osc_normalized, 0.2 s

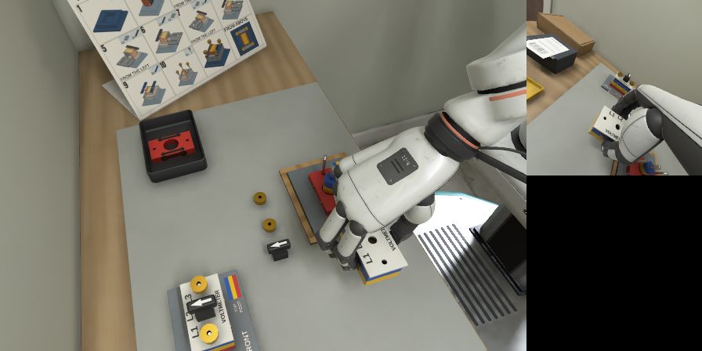R 506 88 907, 0 0 -100, 100 0 0, 48, tips 21 30 177, 34 100 178, 9 100 178, -14 58 81, -31 59 73. Camera 712 296 1426, -15 -59 -79, -95 30 -5

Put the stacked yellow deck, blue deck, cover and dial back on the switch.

[-0.012, -0.139, 0.144, 0.000, 0.000, 0.000, 0.51, 0.000, 0.000, 0.000, 0.000, 0.000, 0.000, 0.000, 0.000, 0.000, 0.003, 0.008, -0.006, 0.000, 0.000, 0.000]
